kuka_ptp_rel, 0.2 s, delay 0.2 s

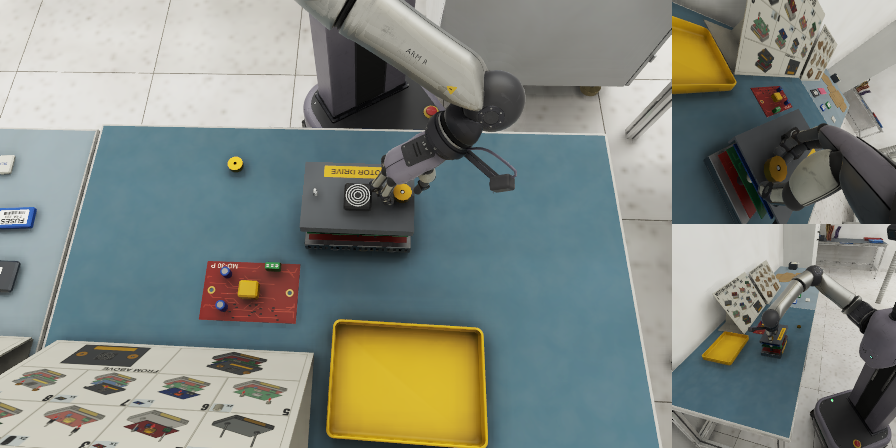R joints 133 36 37 95 -78 -97 145, 483 -266 124, 0 0 -100, -27 -96 0, 33, tips 13 17 104, 20 61 105, 5 62 105, -8 34 55. Torso joints 622. Base. Camera 717 -472 775, -34 13 -93, 47 88 -5

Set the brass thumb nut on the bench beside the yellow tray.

PTP_REL {A1 0.01, A2 -0.06, A3 -0.02, A4 -0.01, A5 0.04, A6 0.01, A7 0.02}
GRIP(26.9)
SET_thumb({thumb_x -0.1, thumb_y 4.3, thumb_z 0.0})
SET_index({index_x -1.0, index_y -4.1, index_z 0.0})
SET_middle({middle_x 0.0, middle_y -4.2, middle_z 0.0})
